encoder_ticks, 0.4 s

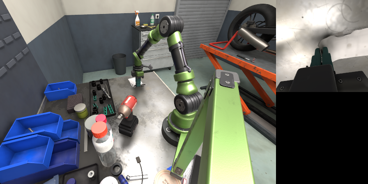R joints 39 31 6 103 -19 53 -91, 354 -235 952, 0 0 -100, 73 -68 0, 7. Camera 19 423 1459, 36 -70 -62, -89 -45 0
2490,2404,2122,3223,1836,2655,1010,7

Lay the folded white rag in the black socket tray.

2492,2398,2120,3132,1811,2752,968,7
